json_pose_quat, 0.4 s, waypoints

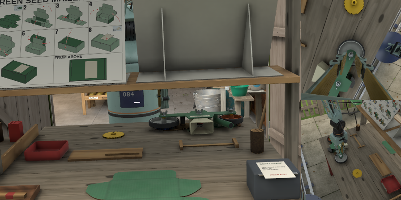R 571 164 968, 0 0 -100, -97 -26 0, 32. Camera 2398 171 1363, -98 -3 -21, -2 100 -5
{"arm": {"position": [0.571, 0.164, 0.968], "rotation": [0.001, 0.794, -0.607, 0.000], "gripper": 0.032}}

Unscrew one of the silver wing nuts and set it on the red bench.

{"arm": {"position": [0.571, 0.164, 0.938]}}
